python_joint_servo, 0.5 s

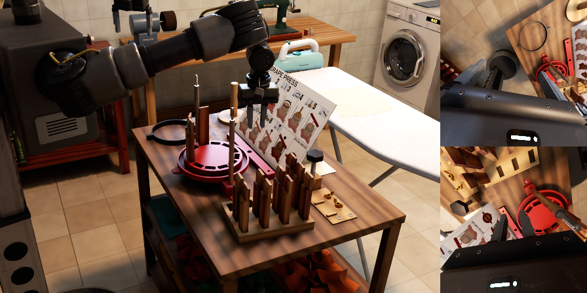R joints 111 22 -122 86 -68 21 86, 591 -228 1048, 0 0 -100, -92 40 0, 26. L joints 144 39 -128 116 -72 36 -160, 451 310 1219, 0 0 -100, 65 -76 0, 110. Torso joints 804. Base. Camera -183 -1204 1681, 48 72 -50, 84 -55 1
right.servo_j([1.929, 0.384, -2.123, 1.492, -1.185, 0.365, 1.498])
right.gripper.move(0.026)
left.servo_j([2.517, 0.672, -2.238, 2.029, -1.258, 0.626, -2.801])
left.gripper.move(0.110)
torso.move(0.804)
base.move(0.000, 0.000, 0.000)

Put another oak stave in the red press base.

right.servo_j([1.840, 0.435, -2.237, 1.160, -1.157, 0.431, 1.012])
left.servo_j([2.517, 0.672, -2.239, 2.027, -1.259, 0.627, -2.803])
